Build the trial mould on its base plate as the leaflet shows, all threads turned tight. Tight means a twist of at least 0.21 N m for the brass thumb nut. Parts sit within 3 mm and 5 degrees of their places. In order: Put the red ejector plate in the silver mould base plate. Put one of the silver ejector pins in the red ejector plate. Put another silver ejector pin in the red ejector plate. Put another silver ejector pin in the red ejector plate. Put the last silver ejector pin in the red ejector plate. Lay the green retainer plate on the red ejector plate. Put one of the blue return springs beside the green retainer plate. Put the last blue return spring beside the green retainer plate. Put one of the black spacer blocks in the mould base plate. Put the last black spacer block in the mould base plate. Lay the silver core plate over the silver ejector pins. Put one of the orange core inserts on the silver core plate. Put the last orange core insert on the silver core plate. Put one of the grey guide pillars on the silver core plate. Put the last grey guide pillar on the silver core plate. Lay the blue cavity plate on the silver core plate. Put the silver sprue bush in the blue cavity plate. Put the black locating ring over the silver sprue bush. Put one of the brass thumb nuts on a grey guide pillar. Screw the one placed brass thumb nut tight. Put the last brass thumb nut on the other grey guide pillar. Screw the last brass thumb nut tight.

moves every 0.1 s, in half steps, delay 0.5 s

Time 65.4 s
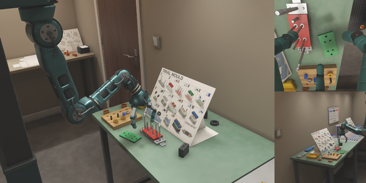C523 R492656524499600500400499503095t500444652i548528652m451528652e425619487

R483520517500508500500
R482520516500508500500
R482518516500506500500
R482518516500506500500
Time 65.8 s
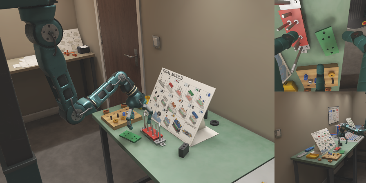C523 R488660528500600500400500508095t500444652i548528652m451528652e423620487

R482520516500508500500
R482520516500508500500
R483518517500506500500
R486522515500506500500
